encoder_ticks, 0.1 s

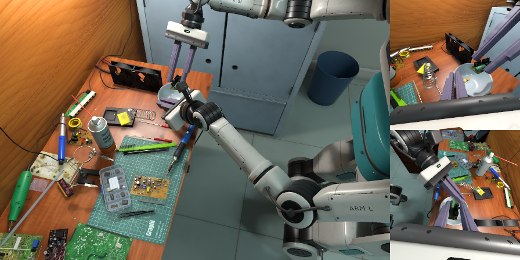R joints 60 20 -35 50 -103 83 -70, 643 -132 120, 13 62 -77, 99 -15 5, 31. L joints 41 -1 -43 62 -157 38 14, 680 -81 55, 68 -49 -55, -49 -86 16, 6. Torso joints 313. Camera 432 493 789, 13 -55 -82, -97 -23 0
2732,2280,1645,2620,871,2993,1254,31,2512,2040,1554,2758,264,2476,2212,6,313

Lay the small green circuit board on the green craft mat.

2742,2284,1646,2628,877,3007,1264,26,2512,2040,1554,2758,264,2476,2212,26,313
